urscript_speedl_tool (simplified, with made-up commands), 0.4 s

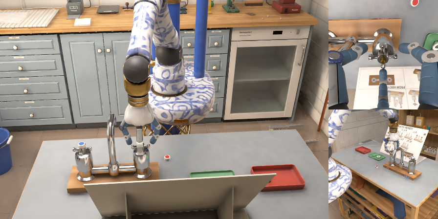R -78 636 866, 0 100 -1, 89 -1 -46, 67, tips 0 -41 147, 36 21 146, -37 21 147. Base. Camera 1616, 0 51 86, 100 1 0

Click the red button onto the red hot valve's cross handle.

speedl(in_tool([0.022, 0.005, -0.089, 0.00, 0.00, 0.00]), a=5)
rq_move(148)
set_thumb([0.000, 0.016, 0.000])
set_index([-0.010, -0.005, 0.000])
set_middle([0.013, -0.007, 0.000])
set_base([0.000, 0.000, 0.000])
